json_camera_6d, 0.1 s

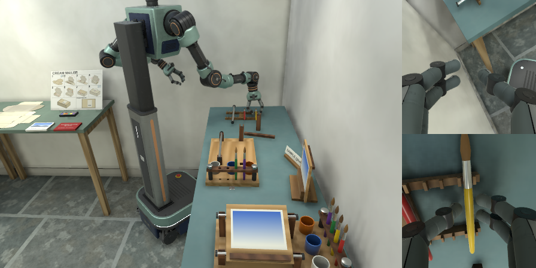R 358 -139 1749, 20 91 37, 96 -11 -25, 17, tips 0 -17 145, 12 17 147, -12 17 147. L -142 -371 1895, 74 65 17, -51 70 -50, 22, tips 0 20 146, 12 -19 147, -12 -19 146. Base. Camera 767, -6 -88 -48
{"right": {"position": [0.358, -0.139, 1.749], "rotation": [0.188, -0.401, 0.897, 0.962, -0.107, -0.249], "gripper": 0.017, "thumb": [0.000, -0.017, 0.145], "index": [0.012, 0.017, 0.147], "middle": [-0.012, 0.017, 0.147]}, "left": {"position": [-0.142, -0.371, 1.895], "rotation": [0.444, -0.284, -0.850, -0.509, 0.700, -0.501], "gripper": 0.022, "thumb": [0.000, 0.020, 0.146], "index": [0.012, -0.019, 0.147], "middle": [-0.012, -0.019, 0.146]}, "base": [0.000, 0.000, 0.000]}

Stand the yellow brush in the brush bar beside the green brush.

{"right": {"position": [0.358, -0.139, 1.750], "rotation": [0.188, -0.401, 0.897, 0.962, -0.107, -0.249], "gripper": 0.009, "thumb": [0.000, -0.013, 0.145], "index": [0.012, 0.012, 0.147], "middle": [-0.012, 0.012, 0.147]}, "left": {"position": [-0.141, -0.371, 1.895], "rotation": [0.445, -0.284, -0.850, -0.509, 0.700, -0.500], "gripper": 0.022, "thumb": [0.000, 0.020, 0.146], "index": [0.012, -0.019, 0.147], "middle": [-0.012, -0.019, 0.146]}, "base": [0.000, 0.000, 0.000]}
